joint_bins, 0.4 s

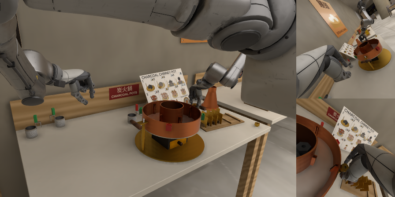R joints 75 58 -120 123 15 -66 128, 559 -222 173, 0 0 -100, 98 -21 0, 18, tips 15 27 134, 17 74 135, 7 47 77, -11 43 69. L joints 58 92 -97 102 9 38 56, 547 360 319, 18 -39 -91, -38 82 -43, 8, tips 16 -33 134, 17 -67 136, 7 -47 80, -11 -43 71. Torso joints 860. Base. Camera -148 594 577, 76 -55 -34, -57 -82 3

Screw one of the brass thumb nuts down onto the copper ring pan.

129 137 121 119 102 172 96 42 128 128 128 128 128 128 127 127 131 128 128 130 127 127 128 127 129 128 126 19 128 128 128 128 128 128 128 128 128 128 128 128 131 128 128 128
